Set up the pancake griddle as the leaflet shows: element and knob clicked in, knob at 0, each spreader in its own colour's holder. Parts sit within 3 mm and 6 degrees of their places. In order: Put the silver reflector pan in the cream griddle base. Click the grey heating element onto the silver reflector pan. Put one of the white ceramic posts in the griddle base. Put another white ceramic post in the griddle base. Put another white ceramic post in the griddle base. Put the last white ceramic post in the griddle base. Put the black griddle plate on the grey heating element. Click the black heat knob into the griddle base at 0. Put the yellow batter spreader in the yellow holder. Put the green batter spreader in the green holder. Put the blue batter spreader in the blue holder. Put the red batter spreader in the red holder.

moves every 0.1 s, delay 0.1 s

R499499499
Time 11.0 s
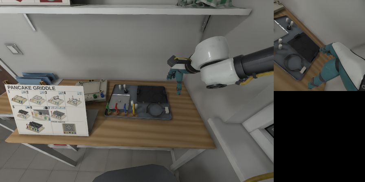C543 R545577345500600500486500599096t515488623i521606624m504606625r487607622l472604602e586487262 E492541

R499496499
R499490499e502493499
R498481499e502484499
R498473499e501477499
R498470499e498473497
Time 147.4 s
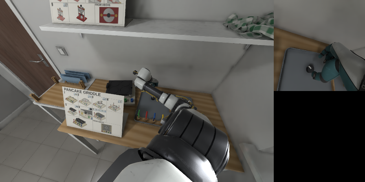C546 R530648398509599490562502579030t515516624i515578625m506543575r490540566l479539560e559607319 E451546

R507522495
R502510497
hold
hold
hold
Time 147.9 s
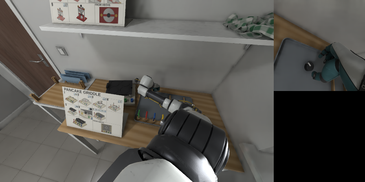C546 R534657396514598490556500583030t515516624i515579625m506543575r490540566l479539560e562609315 E451546

hold
R499498500
hold
R499498500
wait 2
R500506499
R501514498
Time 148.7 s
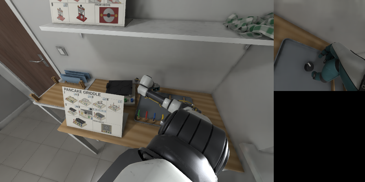C546 R534657396514598490556500583030t515516624i515579625m506543575r490540566l479539560e562609315 E451546

R502521497500500499500
R502522497
R502520498
R502516498
R501511498
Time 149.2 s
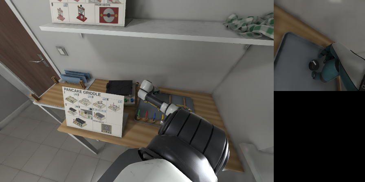C546 R535667395515598490556500583030t515516624i515579625m506543575r490540566l479539560e558614311 E451546

R501507498
R500503499
hold
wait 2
Rt500505500i500495500
hold
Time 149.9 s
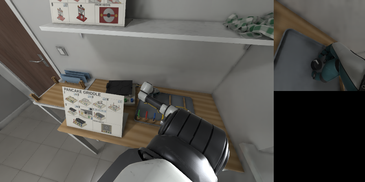C546 R535670395515598490556500583030t515516624i515579625m506543575r490540566l479539560e557615310 E451546

Rt500505500
Rt500504500i500496500
Rt500504500i500496500
Rt500504500i500496500
Rt500504500i500496500
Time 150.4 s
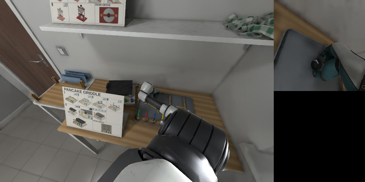C546 R535670395515598490556500583020t515522624i515572625m506543575r490540566l479539560e557615310 E451546

Rt500501500i500496500
Rt500505499i500494499m500500499r500500499
Rt501516496i502484496m500500497r500500497l500500498
Rt502526492i503476492m500500497
Rt503528491i504474491m500500497r500500497l501500497
Rt502528490i504473490m500500497r500500497
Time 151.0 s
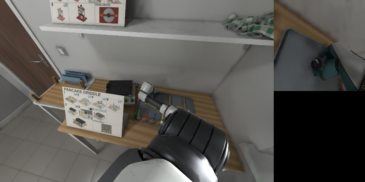C546 R535670395515598490556500583015t515526624i515569625m506544572r490540564l479539558e557615310 E451546

Rm500500497r500500497l501500498
R499495499i504472490m500500497r500500497l500500498
R499490499m500500497r500500497l500500498
R499483499501499500500
R498477498500498500500t503527491m500500497r500501497l500501498
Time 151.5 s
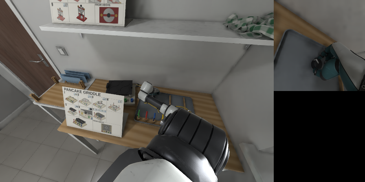C546 R535669395515598490556500583014t515527624i516569625m506544567r490540560l479539555e558614310 E451546

R496475498500494500500
R492479497500488500500
R488485495500482500500m500501498r499501499l500501498
R485488493500479500500
R483489493500477500500
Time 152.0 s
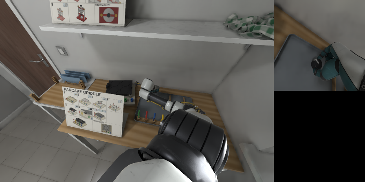C546 R533659394517598493542499591015t515527624i517569625m506544564r490541557l479541552e567608312 E451546

R482491493500475500500r500502499
R481493492500474500500
R480494492499474500500
R479495492499475500500
R478495492499475500500t505527491l500501500
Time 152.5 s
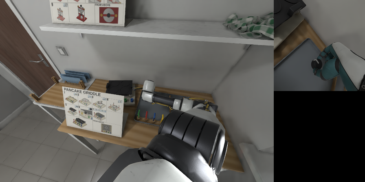C546 R524656391519598500500499600015t515527624i517569625m506545563r490543556l478541551e576598313 E451546

R478495492499474500500
R477495492499474499500
R477495492499475499500
R475494492499475500500
R475493491499474500500
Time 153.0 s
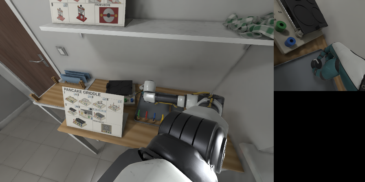C546 R513654387518598507457502590015t517526624i517569625m506545563r490543556l478542551e580590316 E451546

R474493491498475500500
R473492491498475499500
R471491490499475500500
R470491490499475500500
R469492491499475501500
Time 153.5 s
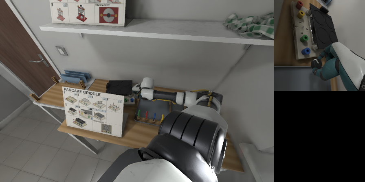C546 R500651383515598512422504562015t517526624i517569625m506545563r490543556l478542551e578589318 E451546

R468493493499476501500
R468494495500476501500
R466495497501476502500
R465497498501476502500
R464498500500475501500
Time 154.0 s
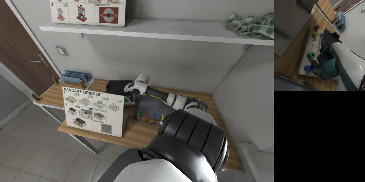C546 R484648380507598516403503524015t517526624i517569625m506545563r490543556l478542551e566603318 E451546

R464500502500475501500
R465502504501475501500
R467506505501476501500
R472509506500480501500
R477512506500484500500
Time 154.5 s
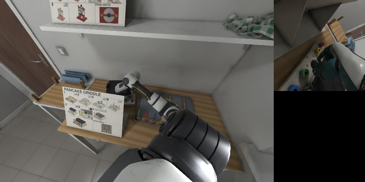C546 R466649381497598518402501481015t517526624i517569625m506545563r490543556l478542551e541614320 E451546

R485516504501489500500
R493519501
R499517499
hold
hold
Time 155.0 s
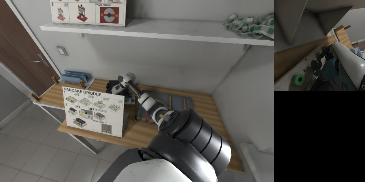C546 R460658383494598517406500465015t517526624i517569625m506545563r490543556l478542551e527616320 E451546

hold
hold
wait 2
R501499498
hold
hold
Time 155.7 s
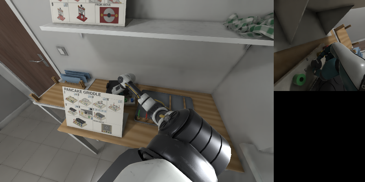C546 R460659383494598517406500466015t517526624i517569625m506545563r490543556l478542551e527616320 E451546

hold
R500498499500499500500
R501499499500497500500
R501500500500495501500
R501501500500495501500
R501501500500496501500
